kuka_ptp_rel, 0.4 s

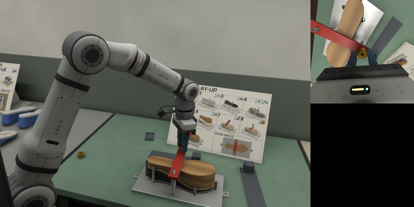R joints 56 22 99 0 59 -164, 351 -431 127, 1 0 -100, 95 30 0, 31. Torso joints 379. Base. Camera -472 -333 631, 93 1 -38, 2 -100 2

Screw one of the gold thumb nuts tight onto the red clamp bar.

PTP_REL {A1 -0.16, A2 0.39, A3 0.35, A4 -0.09, A5 -0.74, A6 6.96}
GRIP(1.3)
